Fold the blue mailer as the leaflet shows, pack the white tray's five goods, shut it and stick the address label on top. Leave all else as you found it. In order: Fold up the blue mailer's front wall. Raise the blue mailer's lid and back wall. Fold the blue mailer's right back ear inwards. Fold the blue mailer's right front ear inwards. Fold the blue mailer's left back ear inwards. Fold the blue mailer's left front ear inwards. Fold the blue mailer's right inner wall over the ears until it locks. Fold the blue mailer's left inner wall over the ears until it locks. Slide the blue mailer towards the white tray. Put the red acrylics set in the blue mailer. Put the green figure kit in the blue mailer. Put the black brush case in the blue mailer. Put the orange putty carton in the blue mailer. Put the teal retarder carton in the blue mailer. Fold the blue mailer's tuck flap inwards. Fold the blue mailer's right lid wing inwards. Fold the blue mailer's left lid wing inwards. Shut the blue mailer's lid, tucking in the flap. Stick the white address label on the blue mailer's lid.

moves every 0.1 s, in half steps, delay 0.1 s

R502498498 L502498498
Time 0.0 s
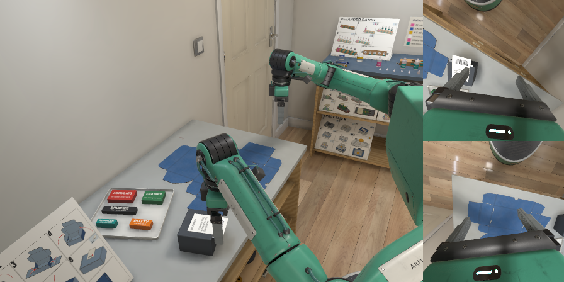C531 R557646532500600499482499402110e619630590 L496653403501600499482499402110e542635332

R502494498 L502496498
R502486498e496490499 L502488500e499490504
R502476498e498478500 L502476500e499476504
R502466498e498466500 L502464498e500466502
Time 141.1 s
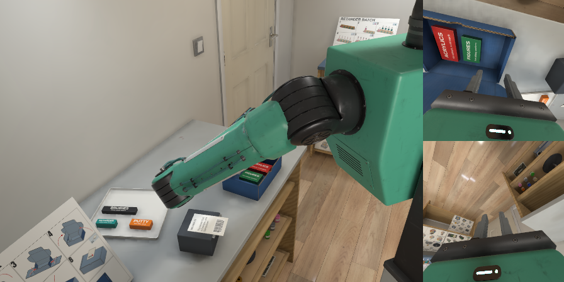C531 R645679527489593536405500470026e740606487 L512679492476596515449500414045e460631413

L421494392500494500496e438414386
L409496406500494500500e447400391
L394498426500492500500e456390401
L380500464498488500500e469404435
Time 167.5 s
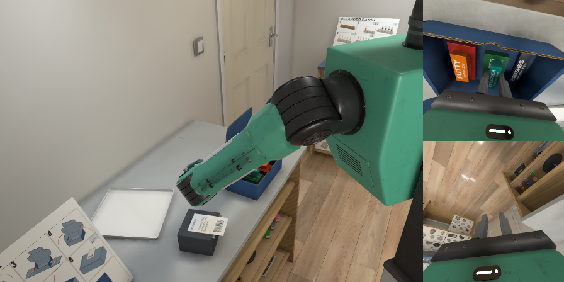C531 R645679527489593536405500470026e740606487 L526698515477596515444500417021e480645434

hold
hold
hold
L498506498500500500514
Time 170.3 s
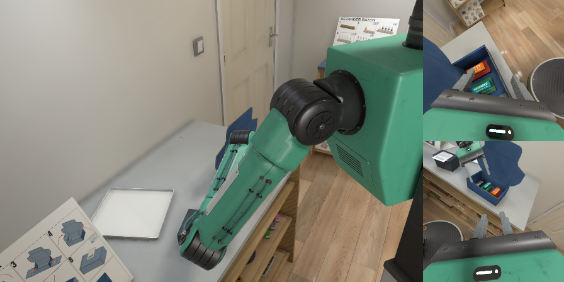C531 R606653514417554513491465593029e741614480 L541676503544573552537538415085e483655391

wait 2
L498498498
hold
B500500501
B501497507
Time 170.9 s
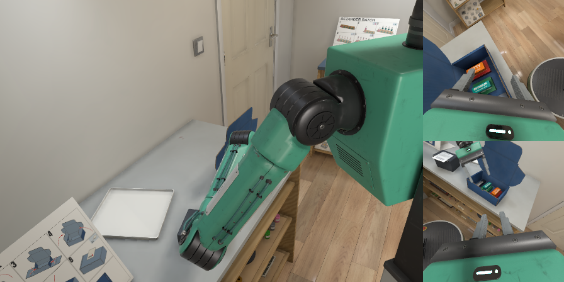C531 R606653514417554512491465593029e740614480 L541676503544573552537538415085e483655390

B503490517
B505483529
B507477541
R504500501 B509472551
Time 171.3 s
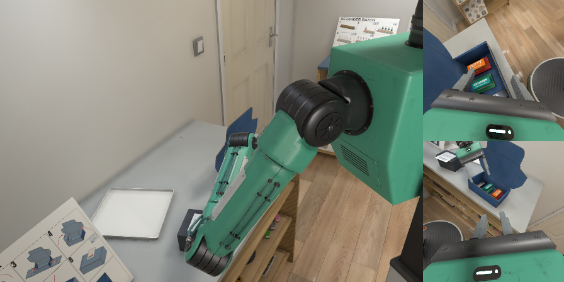C531 R602653517416554506483465592029e739614495 L538676501539573555544538419085e490655384

B511468560
B512464568
B513461572
L500498498502500500500 B514458577
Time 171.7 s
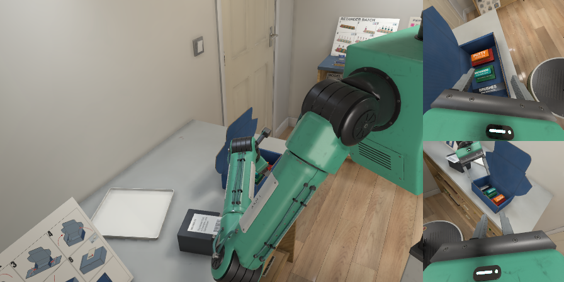C531 R592653524417554489466465587029e730614529 L532676496528573562560538429085e508655372

B515459577
B515459576
B514460573
B512464567
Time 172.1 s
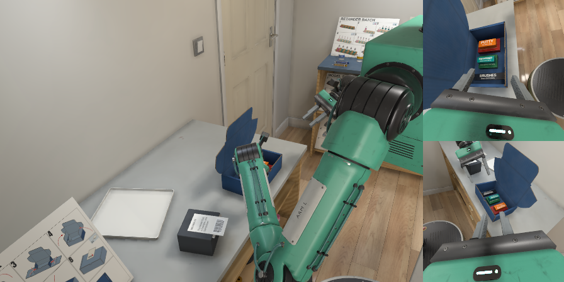C531 R579653530421554470447465577029e712614566 L527676489513573567574538445085e532655362

B511468560
B509472551
B507478541
B505484530
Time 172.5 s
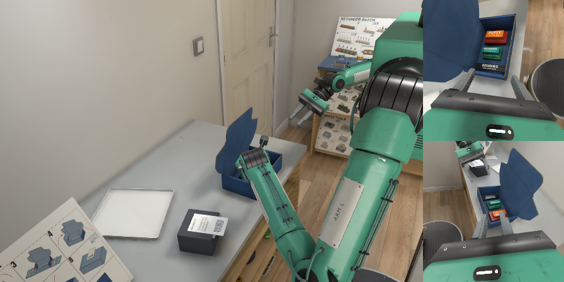C531 R569653532427554458435465568029e696614588 L524676483502573568582538457085e549655358

B503490518
hold
hold
hold
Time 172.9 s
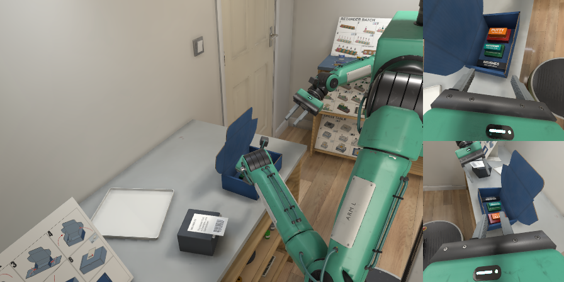C531 R567653532428554456433465565029e692614592 L524676482500573568583538459085e553655358

hold
hold
hold
hold
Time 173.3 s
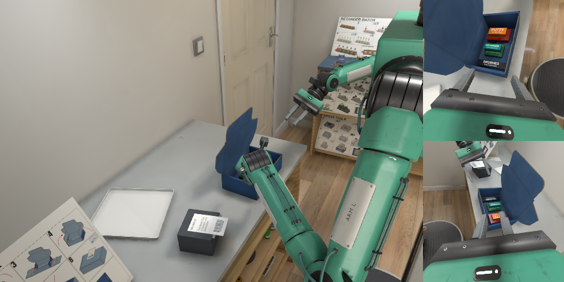C531 R567653532428554456433465566029e692614592 L524676482500573568583538459085e553655358

hold
R480492509489494505500 L495510507495504491500
R458486522477486507500e473512504 L488520516488506482500
R445482532472484510500e469544489 L483526520485508480500
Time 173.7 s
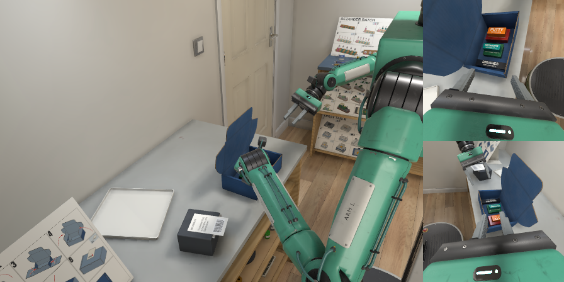C531 R563651534429548448431468565029e689615593 L523678484506575565584531456085e549655362

R436478535466482513500e460582468 L480530523483510475500
R428470540458478514500e436602456 L478534527480512469500
R421466545453474517500 L480534525480510471500
R418464547453474519500 L485534520485508478500
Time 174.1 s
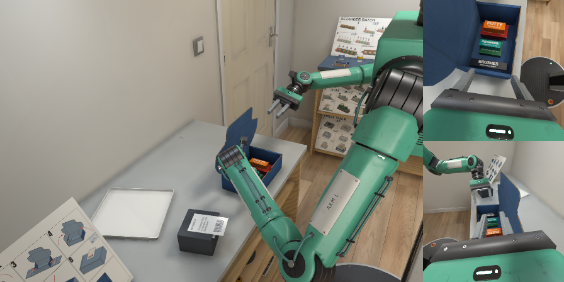C531 R548646543436522426423480561029e676634585 L518686490527580553584507447085e539656376

R426468524461478517500 L491532509492506487500
R438478493474486510500 L498528500497502495500
R451488465487492504500 L501526496
R459496452496498501471
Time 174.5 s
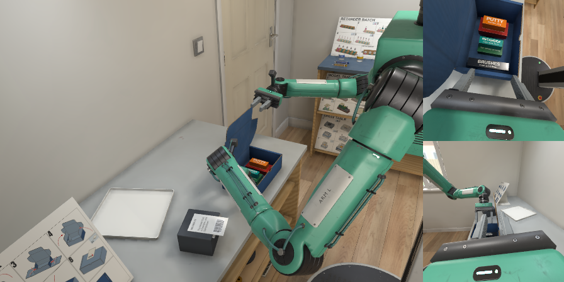C531 R533641543445500416417485554029e656644578 L517689491534580550583500445085e538655381

R471500463 L502526498
R488500484
hold
hold
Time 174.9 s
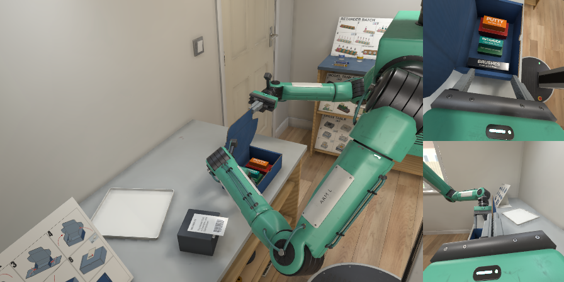C531 R531641540445499417418485555002e653645577 L517689491534579550583499444085e538656381

hold
R498500498502500500500
R507504493515500520500
R516508486536500548500
R521514483547502565500e522524477
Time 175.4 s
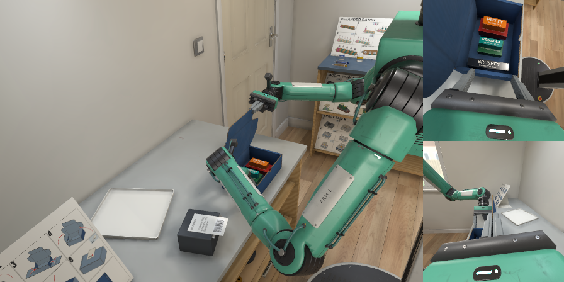C531 R532641539445499416420472553002e654647575 L517689491534579550583499444085e538656381

R521518483550502572500e522526473
R518524484550500572500
R514526486550500572500
R512530490550500572500
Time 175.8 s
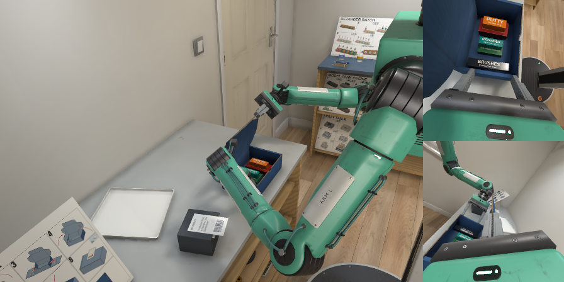C531 R537645536445499416449421534002e659653568 L517689491534579550583499444085e538656381

R507532491550500572500
R503532494550500572500
R499534496550502572500
R494532499550502572500
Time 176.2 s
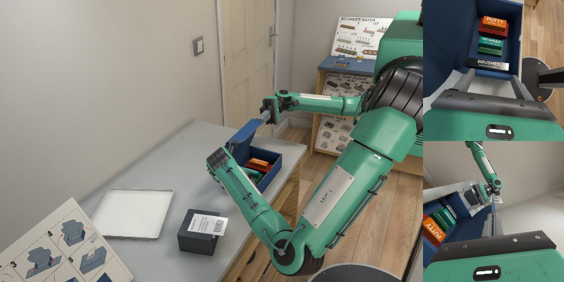C531 R539652534445499416499400501002e658659559 L517689491534579550583499444085e538656381

R490532503550502572500e486514474
R485530508548502570500
R482528510548502570500
R478524511550502572500
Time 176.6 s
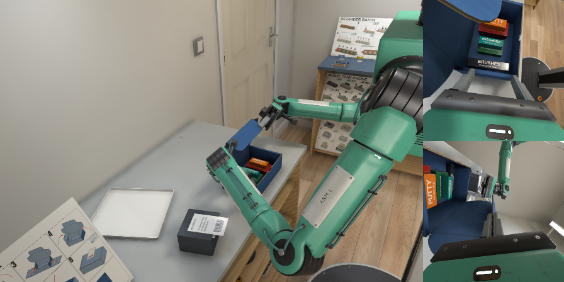C531 R537659536445500416549419468002e654662554 L517689491534579550583499444085e538656381

R476520513550502572500
R480512509535502552500
hold
R503496496490502484500
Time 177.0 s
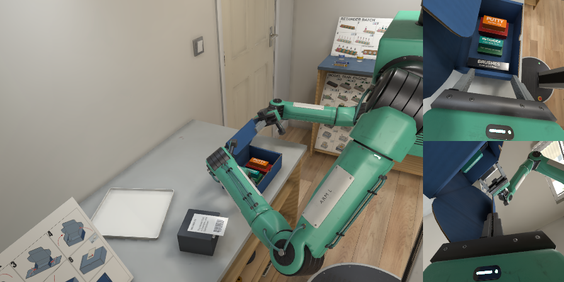C531 R533662538445500416576458451002e649663551 L516689491534579550583499444085e538656381

R514488490468502453500
R518480486457502437500
R518476486455502433500e531490523
R514472490453502431500e526486530
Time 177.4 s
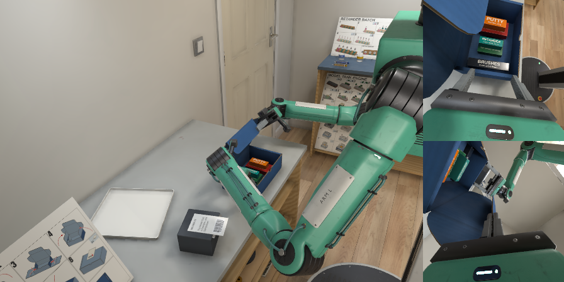C531 R536659536445500416554424464002e655662554 L516689491534579550583500444085e538656381

R511470494453502431500e522486529
R507468495453500433500e514484530
R502468498455500435500
R500478498466500453500
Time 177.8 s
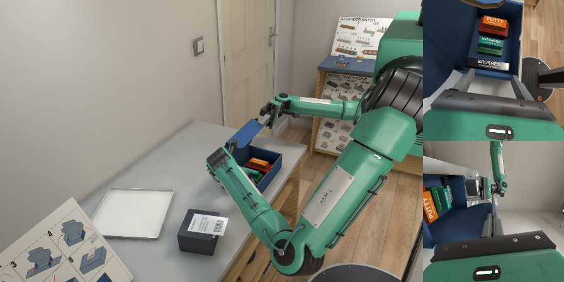C531 R538653534445500417507400496002e659658561 L516689491534579550583500444085e538656381

R500490500485500478520
hold
hold
hold
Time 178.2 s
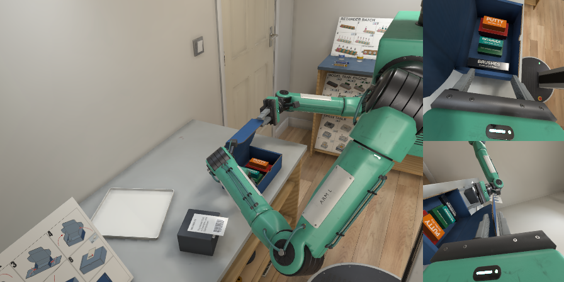C531 R539651534444500417490401506022e659658562 L516689491534579550583500444085e538656381

hold
R513500522
R533500553
R532502571495506481500
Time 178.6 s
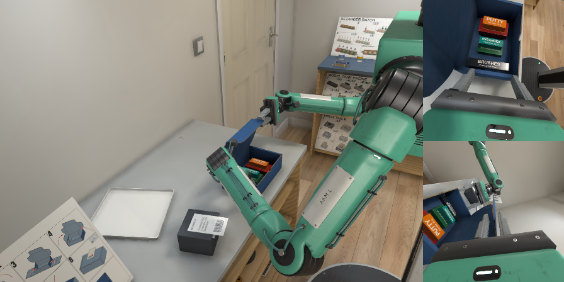C531 R540651537445500417491401506022e662656563 L516689491534579550583499444085e538656381

R516502571487514452500
R503502565480520430500
R495504562477524420500
R490510557476524418500
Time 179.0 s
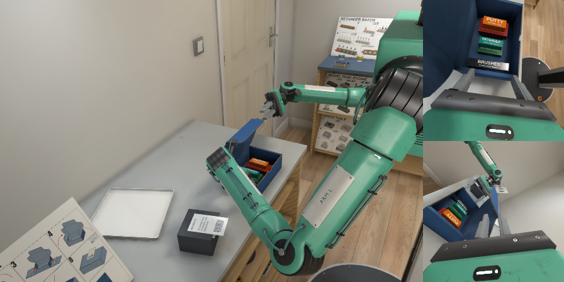C531 R544652552438514423455413520022e668646576 L517689491534579550583500444085e538656381

R488516555476524418494e489432565
R481528550476524416500
R474542543476526416490
R466552523477524422500
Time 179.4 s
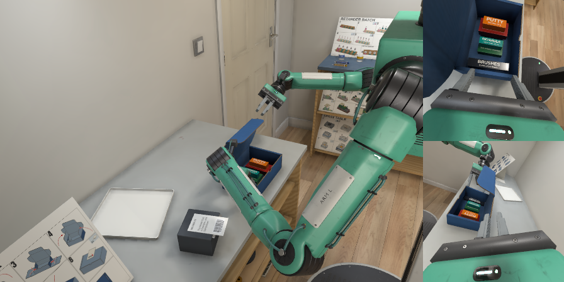C531 R540657564443540428419460543012e661634587 L517689491534579550583500444085e538656381

R465554505481520435500
R461548478490512458500
R460538456496506483500
R472524458
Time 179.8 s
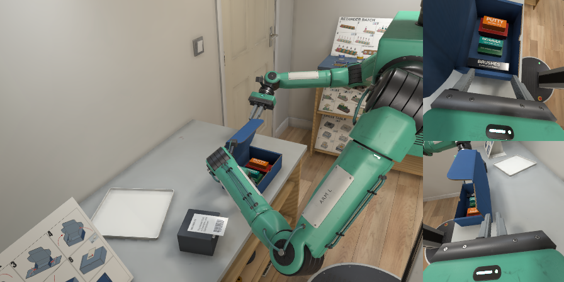C531 R532668563453553429417499555012e649634587 L517689491534579550583499444085e538656381

hold
hold
R500500500
hold
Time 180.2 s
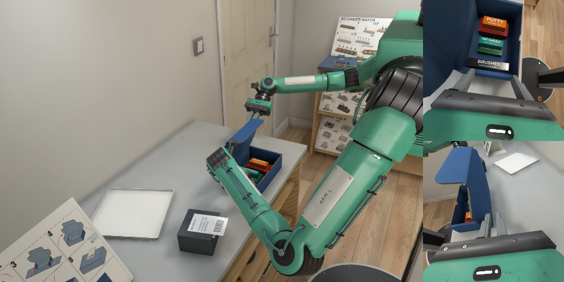C531 R530670559452553430417500556012e648635586 L517689491534579550583500444085e538656381

hold
R498500500
R496500501
hold
hold
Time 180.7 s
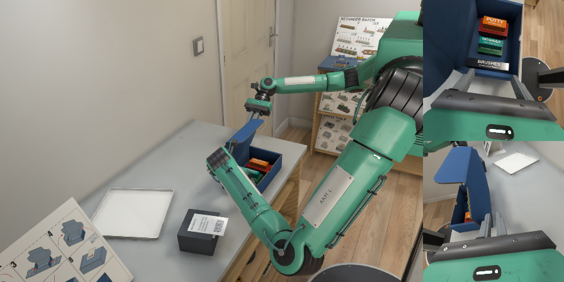C531 R529670559452553430417500556012e647635586 L517689491534579550583500444085e538656381

R502500498
R520500489498498500500
R534500477496498501500
R531500466491500505500
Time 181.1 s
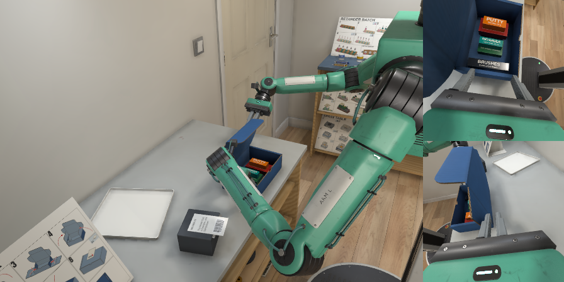C531 R532670558453552429417500555012e651635586 L516689491534579550583499444085e538656381

R518500458489500508521
R501500452487500508500
R487500448487500508528
R474500446489500508500
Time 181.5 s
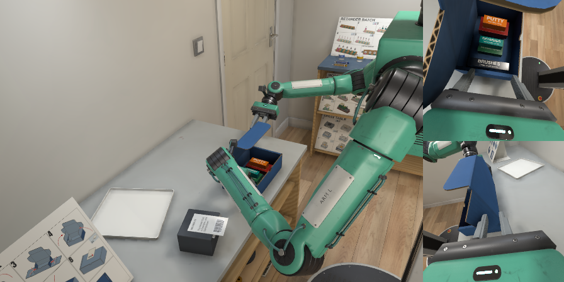C531 R535670548450542425417500555043e654640582 L516689491534580550583499444085e537656381

R467500449489500506497e471522478
R460502458487500508500e463522474
R457502465487500508481
R471500480
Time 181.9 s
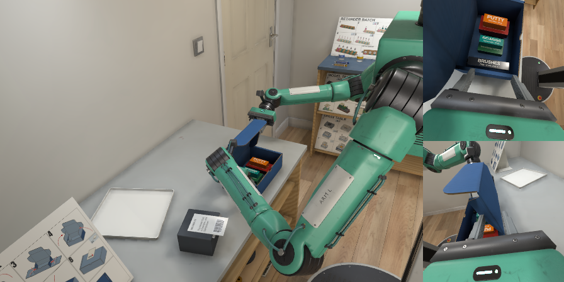C531 R528670541448533421417500555030e648645577 L516689491534580550583499444085e537656381

R489500490498500502497
hold
R498500498500500500490
R498500500500500500490
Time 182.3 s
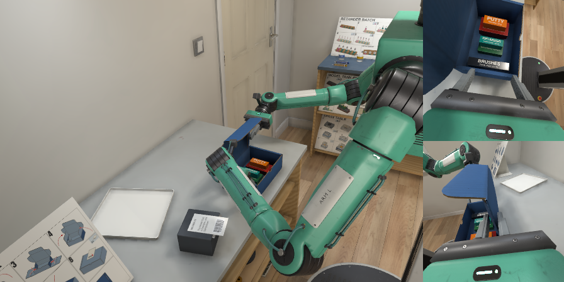C531 R526670539448531421417500555011e647645576 L516689491534579550583499444085e538656381

R500500498500500500495
R500500498500500500495
R500500498500500500495
hold
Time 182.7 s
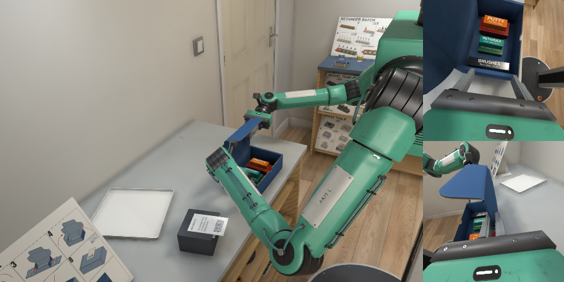C531 R526670540447531421416499555008e647645576 L516689491535580550583499444085e537656381

hold
hold
R501500494499500496515
R503500494
